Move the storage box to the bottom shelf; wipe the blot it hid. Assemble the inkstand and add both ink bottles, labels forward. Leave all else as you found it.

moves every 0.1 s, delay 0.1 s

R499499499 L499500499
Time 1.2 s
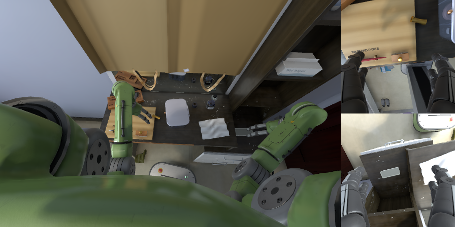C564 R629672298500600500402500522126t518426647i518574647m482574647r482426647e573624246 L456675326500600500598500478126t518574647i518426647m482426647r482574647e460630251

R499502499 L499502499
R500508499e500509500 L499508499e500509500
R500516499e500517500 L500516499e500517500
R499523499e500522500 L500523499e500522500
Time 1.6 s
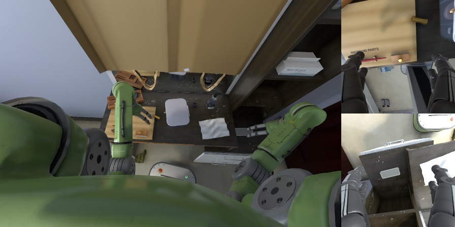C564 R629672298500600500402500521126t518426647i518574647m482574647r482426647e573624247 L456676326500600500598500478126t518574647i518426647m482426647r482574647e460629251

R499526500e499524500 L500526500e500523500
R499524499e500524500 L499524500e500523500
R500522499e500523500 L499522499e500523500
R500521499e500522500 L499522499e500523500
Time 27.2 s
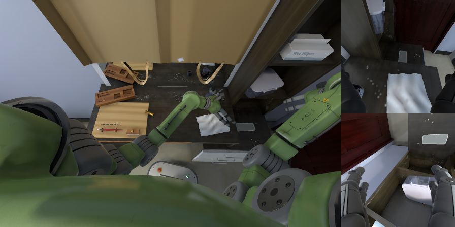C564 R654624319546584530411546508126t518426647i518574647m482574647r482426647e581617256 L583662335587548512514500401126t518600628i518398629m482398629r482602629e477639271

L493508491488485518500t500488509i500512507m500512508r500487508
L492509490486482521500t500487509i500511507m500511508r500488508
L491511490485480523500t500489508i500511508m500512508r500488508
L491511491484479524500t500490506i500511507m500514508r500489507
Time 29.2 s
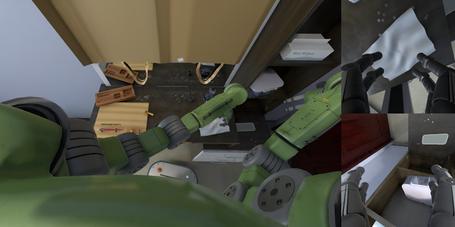C564 R654624319546584530411546508126t518426647i518574647m482574647r482426647e581617256 L572678324500600500586500449063t518541647i518462647m482462646r482537647e507615282

Lt500496500i500501500m500500501r500501500
L499502499t500487498i500511498m500511498r500489498
L499507499t500502501i500488502m500488502r500512502
L499515499
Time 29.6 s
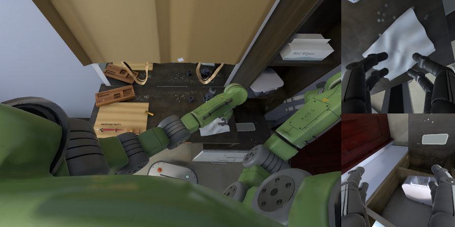C564 R654624319546584530411546508126t518426647i518574647m482574647r482426647e581617256 L572678324500600500586500449047t518534646i518472646m482471646r482529646e507615282

L500522499
L500526499
L499526498
L499521499
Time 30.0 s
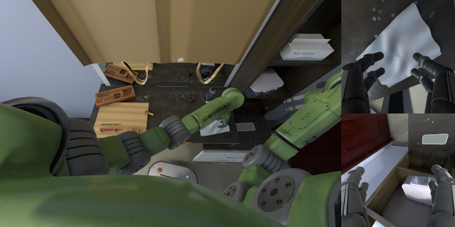C564 R654624319546584530411546508126t518426647i518574647m482574647r482426647e581617256 L572687324499600500586500449057t518536647i518464647m482464647r482537647e507617282

L499515499
L499508499
hold
hold
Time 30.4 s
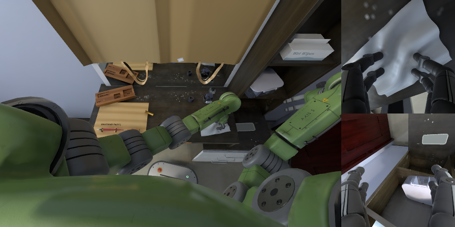C564 R654624319546584530412546508126t518426647i518574647m482574647r482426647e581617256 L572694324500600500586500449058t518537647i518463647m482463646r482537646e508618283

hold
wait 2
Lt500495500i500504500m500504500r500496500
Li500505500m500505500r500495500
Lt500495500
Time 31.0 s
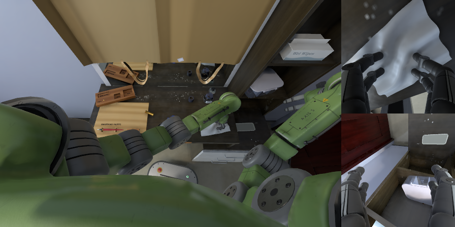C564 R654624319546584530412546508126t518426647i518574647m482574647r482426647e581617256 L572694324500600500586500449052t518533647i518465646m482465646r482535646e508618283

Lt500494499i500505500m500505500r500495500
Li500505500m500505500r500496500
Lt500495500i500505500r500496500
Lt500496500i500504500m500504500r500496500
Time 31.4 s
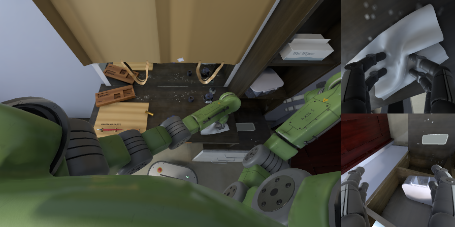C564 R654624319546584530412546508126t518426647i518574647m482574647r482426647e581617256 L572694324500600500586500449043t518528646i518470646m482470646r482531646e508618283

Lt500496500i500504500m500504500r500496500
Lt500495500i500504500m500504500r500496500
Li500504500m500504500r500496500
Lt500496501i500504501m500504501r500496501
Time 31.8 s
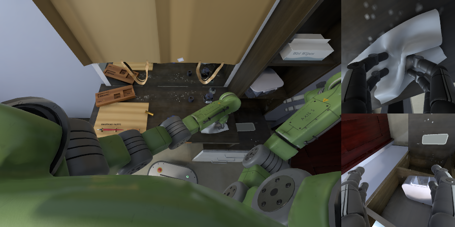C564 R654624319546584530411546508126t518426647i518574647m482574647r482426647e581617256 L572694324500600500586500449033t518523646i518474646m482474646r482527646e508618283

Lt500496501i500504501m500504501
Lt500496500i500504500m500504500r500496500
Lt500494500i500505500m500505500r500495500
Lt500494500i500505500m500505500
